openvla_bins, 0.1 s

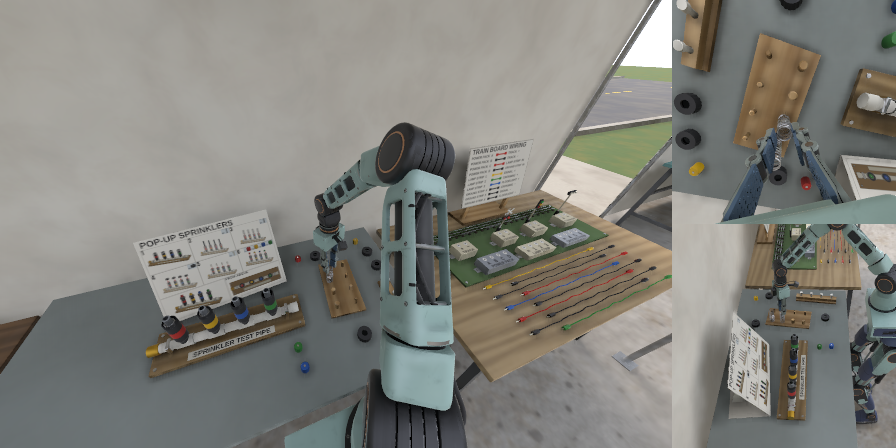R -24 155 847, -1 78 62, -67 46 -58, 27. Base. Camera 754, 0 -78 -62

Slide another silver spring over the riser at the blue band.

128 123 124 128 128 128 38 128 128 128
